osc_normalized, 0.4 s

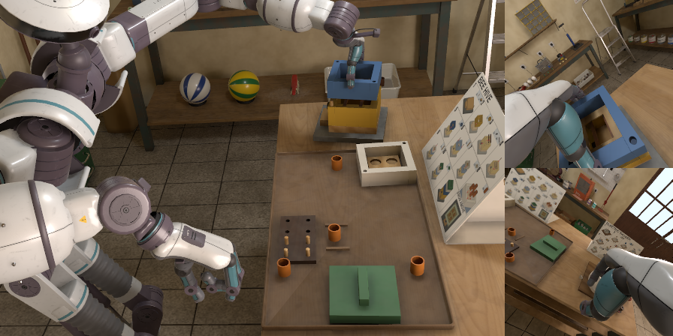R 396 -498 280, -1 0 -100, 99 -13 -1, 21, tips 21 29 153, 23 86 155, 9 55 93. L 821 461 200, 0 0 -100, -30 -95 0, 119, tips 21 27 144, 31 -143 146, 7 -142 147. Base. Camera 516 -1236 1054, -3 82 -57, 99 -4 -10

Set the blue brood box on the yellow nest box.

[0.000, 0.000, 0.000, 0.000, 0.000, 0.000, 0.65, 0.000, 0.000, 0.000, 0.000, 0.000, 0.000, 0.000, 0.000, 0.000, -0.002, -0.002, -0.035, 0.002, -0.019, 0.000, -1.00, 0.000, 0.000, 0.000, 0.000, 0.000, 0.000, 0.000, 0.000, 0.000, 0.000, 0.000, 0.000]
